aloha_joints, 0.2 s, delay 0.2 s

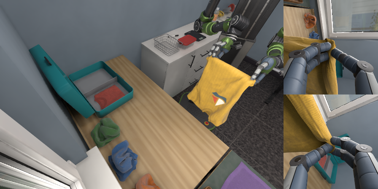R joints -40 -19 143 -26 -94 66, 440 -141 466, 88 -40 -25, 9 -38 92, 0, tips 0 -5 141, 12 8 144, -12 6 144. L joints -11 -20 121 128 -24 47, 533 63 466, 88 -40 -26, 16 -27 95, 0, tips 0 8 142, 12 -8 144, -12 -9 144. Torso joints 835. Base. Camera 1232 -192 942, -58 -27 -77, -46 89 3
[-0.201, -0.352, 2.107, 2.236, -0.410, 0.822, 0.00, 0.000, 0.008, 0.142, 0.012, -0.008, 0.144, -0.012, -0.009, 0.144, -0.699, -0.329, 2.487, -0.460, -1.647, 1.146, 0.00, 0.000, -0.005, 0.141, 0.012, 0.008, 0.144, -0.012, 0.006, 0.144, 0.835, 0.000, 0.000, 0.000]

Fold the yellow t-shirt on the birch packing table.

[-0.203, -0.352, 2.096, 2.261, -0.416, 0.795, 0.00, 0.000, -0.017, 0.126, 0.012, 0.012, 0.133, -0.012, 0.011, 0.134, -0.697, -0.335, 2.480, -0.459, -1.634, 1.151, 0.00, 0.000, 0.018, 0.126, 0.012, -0.012, 0.134, -0.012, -0.011, 0.134, 0.822, 0.000, 0.000, 0.000]
